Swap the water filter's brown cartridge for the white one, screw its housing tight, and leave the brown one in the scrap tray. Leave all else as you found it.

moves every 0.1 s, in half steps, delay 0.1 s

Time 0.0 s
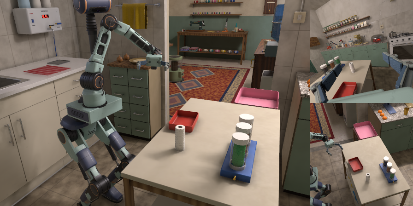C522 R493580585491507401400496509138e430523641

hold
R500498500
R500490500e500490500
R500478500e500478500
R500468500e501466501
R500460500e500460500
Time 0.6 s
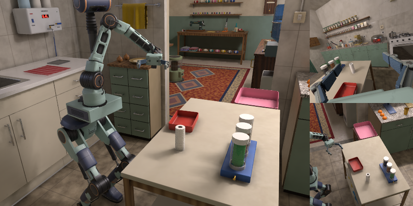C522 R493577585491507401400496509138e430520640

R500454500e497456497
R500448500e496454493
R500452500e497456497
R500460500e500460500
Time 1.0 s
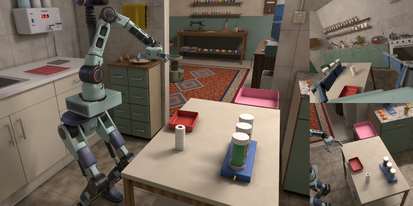C522 R493568585491507401400496509138e430511640

R500460500e501462501
R500462500e501460501
R500460500e501460501
R500458500e500458500
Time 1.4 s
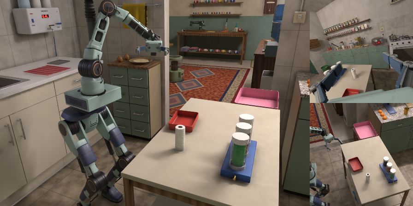C522 R493558585491508401400496509138e430502640

R500460500e501460501
R500460500e501460501
R500460500e500460500
R500462500e500460500
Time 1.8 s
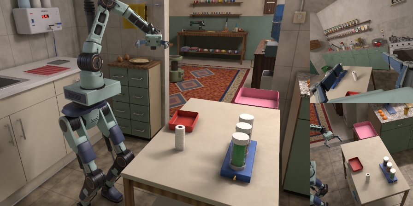C522 R493549585491507401400496509138e430493640

R500462500e501460501
R500460500e500460500
R500460500e500460500
R500460500e499460501
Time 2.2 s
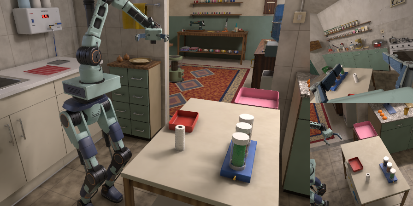C522 R493541585491507401400496509138e430484640

R500460500e499460501
R500460500e500460500
R500462500e501460501
R500470500e504464504
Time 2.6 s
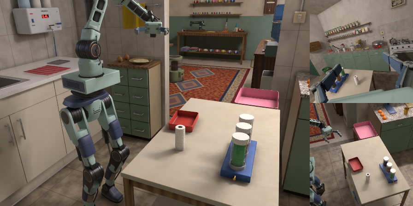C522 R493532585491507401400496509138e430475640

R500480500e504472507
R500490500
hold
hold
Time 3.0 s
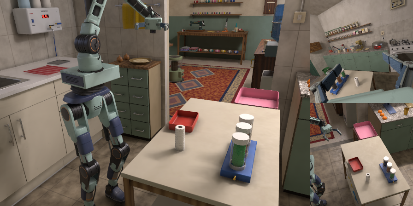C522 R493526585491507401400496509138e430469641

hold
hold
B501499501
B508496503
B520492507
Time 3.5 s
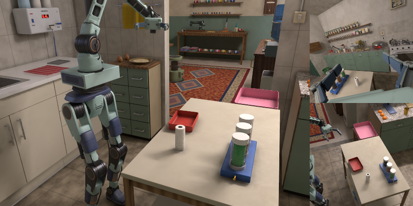C522 R493526585491507401400496509138e430469641

B533486511
B543482515
B550478518
B554477520
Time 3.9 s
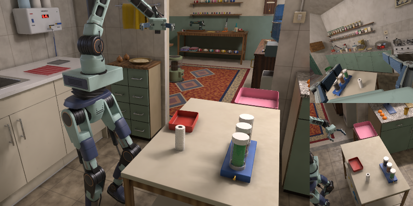C522 R503526574495507400400496505138e436469629

B557476521
B556476521
B551478519
B544481516
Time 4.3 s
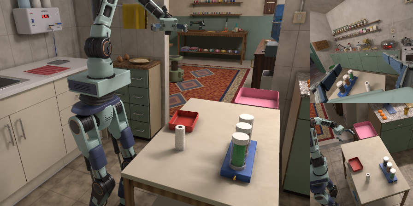C522 R518526558501508400400496498138e448469609

B535485513
B523490509
B510496504
hold
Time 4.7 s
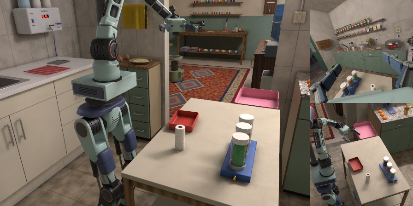C522 R528526549505508400400496495138e457469596

hold
hold
hold
hold
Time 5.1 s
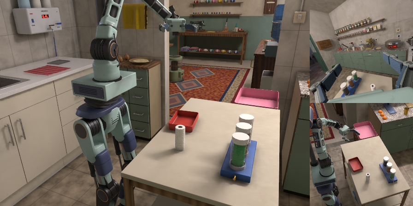C522 R527526550505507400400496495138e457469596

hold
R509512486508502476460
R521526472517506451460
R528536460524510429460
R533542456527516412460
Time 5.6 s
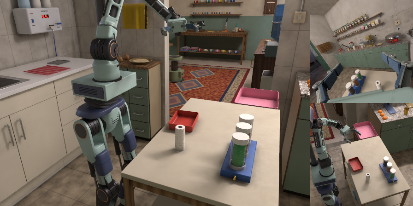C522 R529528548504511401400509496134e458469595

R534546452530522403462
R537546449531526405500e511502495
R537548449531530408500
R538548450531536408500
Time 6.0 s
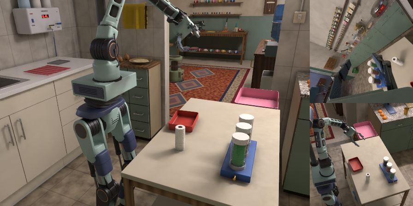C522 R537539536503531405434572522078e461469594

R539548448531542408500
R539548448531546410500
R537550449533550415500
R536548450532554418500
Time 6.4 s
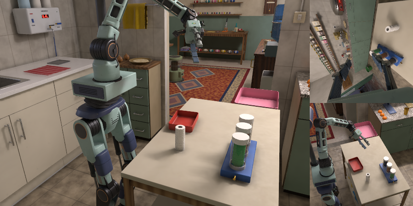C522 R546550525503551414505586551078e468471593

R537548449531558422500
R537548449531562425500
R537548449531568427500
R537548449531572430500
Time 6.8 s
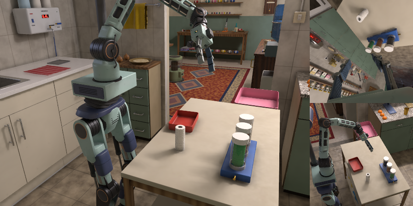C522 R554560514502568427572550549078e477475590

R537550449530576436500
R537548452529578440500
R538548450529582443500
R536548450529584449500
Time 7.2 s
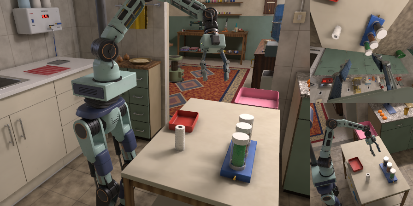C522 R563571502501582443600499500078e491481583

R536548450530586453500
R537550449531590457500
R536548450529590464500
R537548452528592468500
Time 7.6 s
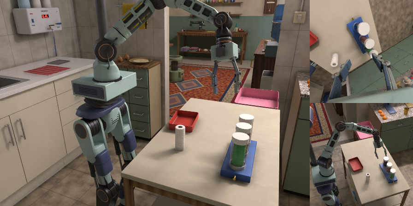C522 R571582491501593463571473435078e505490569

R537548452528596474500
R536548450526598478500
R534546454525596482500
R532542459523594487500
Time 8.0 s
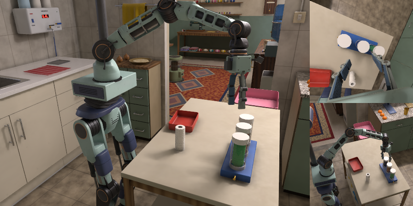C522 R579592480500599483504483402078e516506550

R527534464520582492500
R519528474516562496500
R510514488509532497500
hold
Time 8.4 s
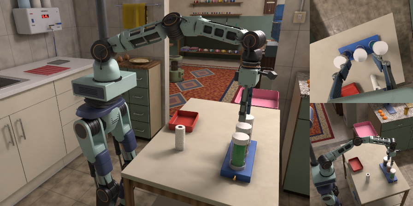C522 R585599473499600498449498414078e519522530

hold
R500500500500500500500
hold
hold
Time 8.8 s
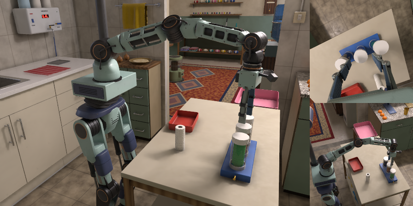C522 R586600472500600500442500419078e519523528

hold
R500518500
R500540503
R500554506500502500500
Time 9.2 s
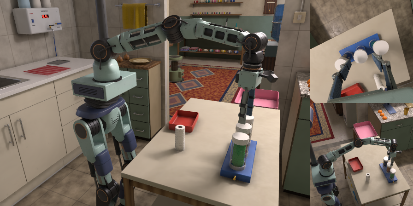C522 R586601472500600500442500419078e519524528

R500556506
R498548504
R497540503
R500522503
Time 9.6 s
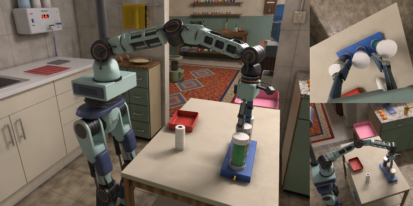C522 R585613473500600500441500419078e521528530

hold
R500500500500502500500
R499500499500502500460
R500500500500500500460
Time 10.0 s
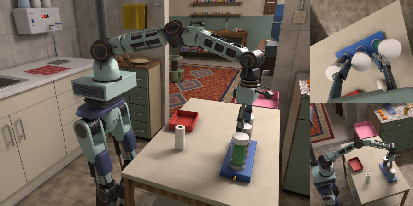C522 R585616473500600500441500419078e521529530

R500498500500500500460
R500498500500500500460
R500500500500500500490
R500500500500500500490
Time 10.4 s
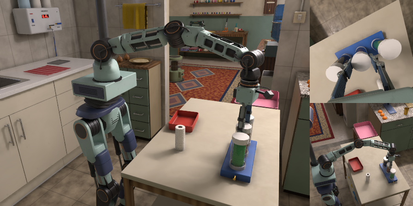C522 R585616473500600500441500420057e521529530

R500500500500500500490
hold
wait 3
R500504500
R500506500500498500500e503508506
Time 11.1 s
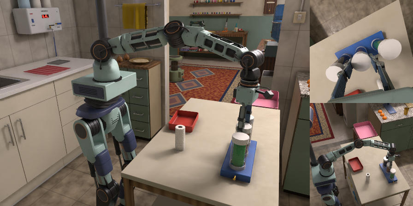C522 R585616473500600500441500420057e521529530

R500508500500484500500
R500508500500464500500
R501506499500432500500
R500506500500404500500
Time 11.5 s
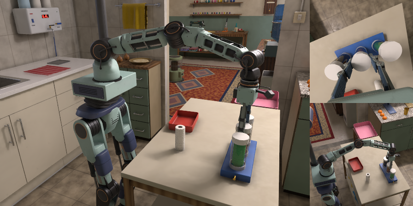C522 R585616473500600500447500415057e521529530

R500506500500392500500
R500506500500388500500
R500506500501390501500
R501506501501392501500
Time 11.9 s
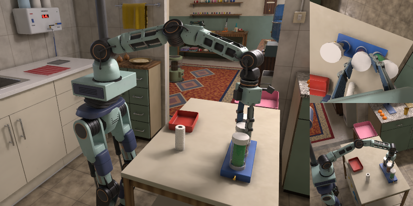C522 R585616473500600500525500403057e520527528

R501506501501392501500e496500496
R500506503501390501500
R500506503500392503500
R500504503500390503500
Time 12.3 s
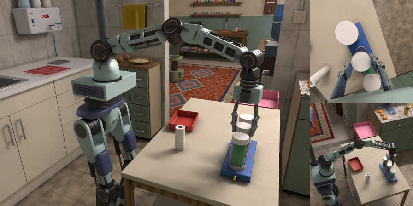C522 R585616473501600500582499443057e519525527

R500504503500392503500
R499504501500392503500
R497504503500390503500
R497504503500390503500
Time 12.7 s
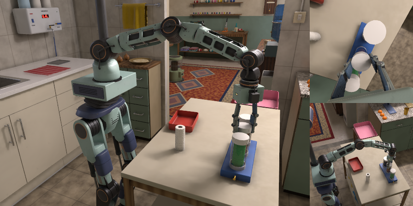C522 R586616473501600500595499530057e518524524

R497504503499390501500e499496496
R497504503499390501500
R496502501499390501500
R496502501499392501500
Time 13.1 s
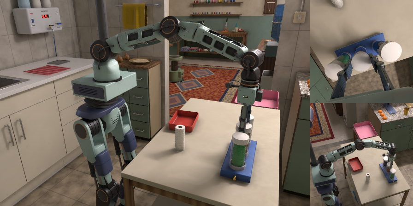C522 R586616473501600501552499586057e516523522

R496502501499390501500
R496502501499390501500
R496502498499390501500
R496502498499390501500
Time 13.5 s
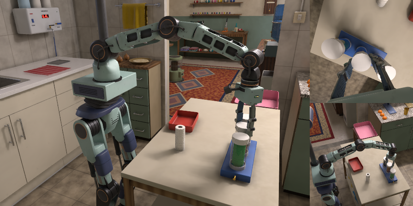C522 R586616473500600501463499593057e515522519

R496502498497392500500
R496500498497392500500e497490494
R497500497497390500500
R497500497497390500500
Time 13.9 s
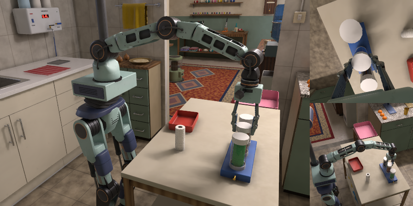C522 R586616473500600501407500537057e513521516

R497500497497390500500
R499500496500392500500
R499500496500392500500
R500500497500396500500
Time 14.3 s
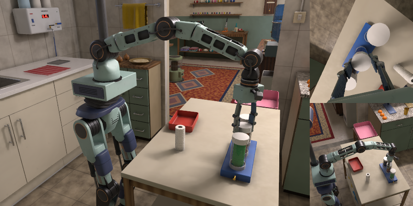C522 R586615473500600501410500457057e512521514

R499500499500422500500e487500477
R499500499500452500516e476506460
R500500497500476500500e480510464
R501498499500492500500
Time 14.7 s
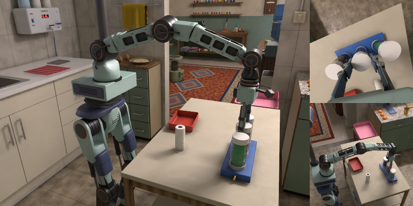C522 R585615473500600500449500414060e508521508

hold
R501500501
hold
hold
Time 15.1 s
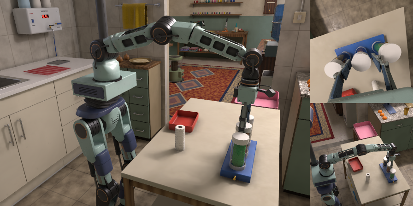C522 R585615473500600500452500412073e508522506

R500500500
hold
R500500500500502500500
R500500500500530500500
R500500500499566499500
R500500500499590499500
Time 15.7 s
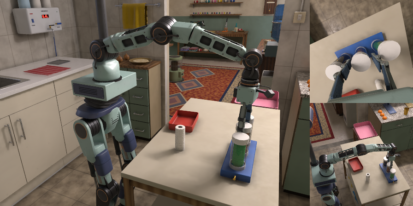C522 R585615473500600500439500421073e508522506

R500500500500602500500
R500500500500608500500
R500500500500610500500
R500500500499610499500
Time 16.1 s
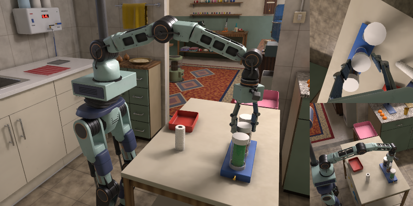C522 R585615473500600500401500487073e509521509

R500502500499610499500
R500500503500608500500
R499498501500608500500
R500500500500610500500
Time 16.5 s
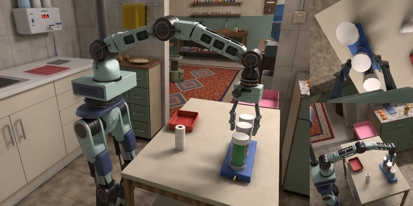C522 R585615473500600500424500565073e511520512

R500500500500610500500
R500500500500608500500
R500500500499608499500
R500500500499608499500
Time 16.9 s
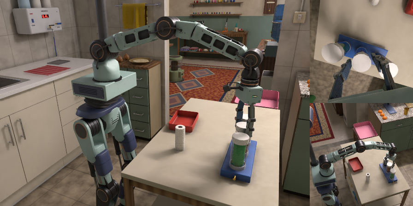C522 R585615473500600500497500600073e512520514

R499500501500610500500
R499500501500610500500
R500500500500608500500
R500500500499610499500
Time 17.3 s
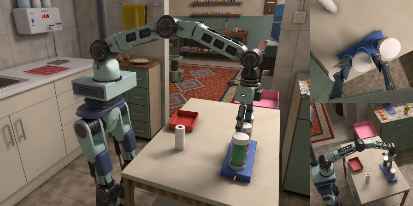C522 R585615473500600500572500569073e514520517

R500502500499610499500
R500500500500610500500
R500500500500608500500
R500500500499608499500
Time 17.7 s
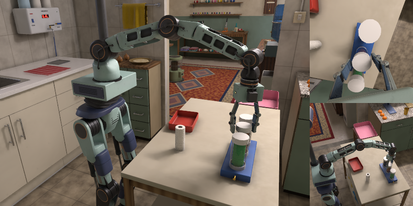C522 R585615473500600500600500503073e515521520

R499500501499610499500
R500500500500610500500
R500500500500610500500
R500500500499610499500
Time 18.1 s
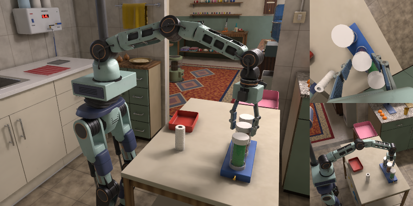C522 R585615473500600500562500422073e517522523

R499500501499608499500
R500500500500610500500
R500502500500608500500
R500502500500580500500
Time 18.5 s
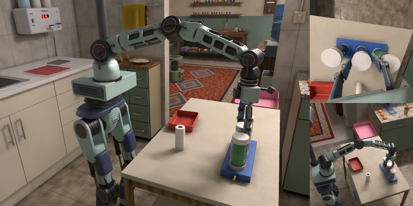C522 R585615473500600500494500400073e518523525

R500498500500546500500
R500498500500528500500
R500500500500524500500
R500502500500524500500e504508513
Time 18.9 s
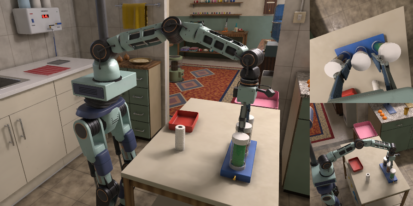C522 R585615473500600500452500412073e519524526

R497502500500524500500e513520523
R497504500500524500500e520536536
R501498501500516500500e519538532
R504498502
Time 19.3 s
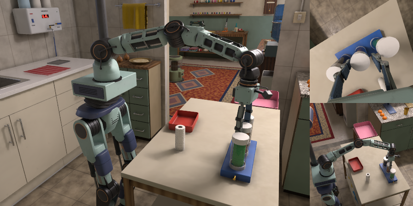C522 R585616473500600500435500424073e521528531

hold
R499500499500500500460
R500500500500500500460
R500500500499500499460
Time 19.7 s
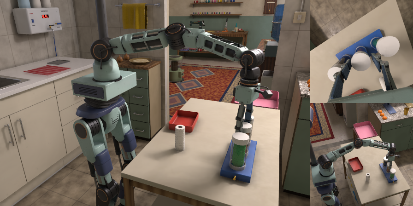C522 R585615473500600501434500425069e522531532

R500500500500500500460
R500500500500500500490
R500500500500500500490
R500500500500500500490
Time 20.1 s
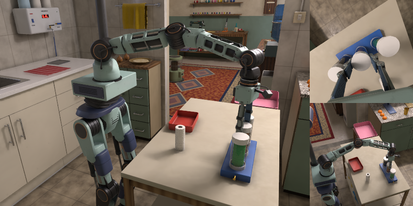C522 R585615473500600500434500425058e522531533

hold
hold
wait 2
R500500500500468500500
R500500500500434500500
